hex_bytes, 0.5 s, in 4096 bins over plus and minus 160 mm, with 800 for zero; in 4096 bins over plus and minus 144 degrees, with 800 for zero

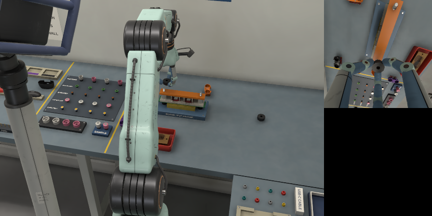R -2 867 1175, 1 100 -1, -45 0 -90, 25, tips 0 -20 146, 18 10 146, -18 10 146. Base. Camera 1002, -1 65 76, 100 2 0

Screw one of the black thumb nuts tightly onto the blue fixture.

7868128A08037FD7D5EE7800800800800800800800800800800800800
